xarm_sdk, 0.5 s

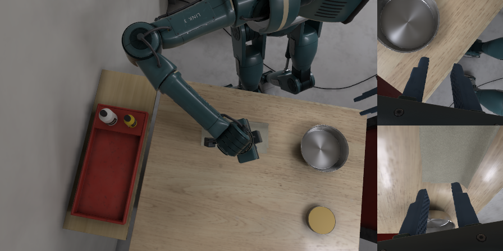R 356 -344 94, 6 41 -91, -99 14 0, 30. L 383 -33 166, -3 -41 -91, -100 9 -1, 30. Base. Camera 389 -551 922, -18 6 -98, 38 93 -1
right.set_servo_cartesian([355.6, -343.9, 93.8, -179.9, 24.2, -97.9])
right.set_gripper_position(235)
left.set_servo_cartesian([383.4, -32.5, 166.0, -179.3, -24.5, -95.3])
left.set_gripper_position(233)
base.move(0.0, 0.0, 0.0)

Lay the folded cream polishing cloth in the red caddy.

right.set_servo_cartesian([355.9, -343.8, 93.5, -179.8, 24.2, -97.9])
left.set_servo_cartesian([383.6, -32.7, 165.9, -179.4, -24.4, -95.3])
base.move(-3.1, -6.5, 3.2)
